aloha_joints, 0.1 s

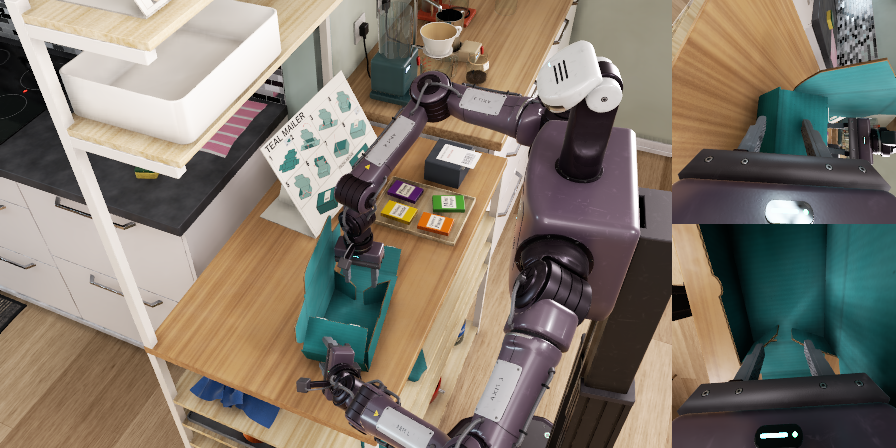R joints 89 22 -113 87 -67 1 68, 476 -86 82, -2 0 -100, 100 -3 -2, 57. L joints 30 65 -69 102 -8 10 120, 497 150 87, 50 -72 -48, -2 -56 83, 51. Torso joints 875. Base. Camera 176 1000 1374, 22 -68 -70, -96 -27 -5
[0.517, 1.133, -1.199, 1.779, -0.145, 0.168, 2.097, 0.46, 1.545, 0.378, -1.970, 1.527, -1.167, 0.016, 1.186, 0.51, 0.875, 0.000, 0.000, 0.000]

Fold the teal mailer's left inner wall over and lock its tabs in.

[0.521, 1.130, -1.201, 1.779, -0.150, 0.156, 2.091, 0.46, 1.531, 0.374, -1.979, 1.515, -1.160, 0.017, 1.179, 0.52, 0.874, 0.000, 0.000, 0.001]
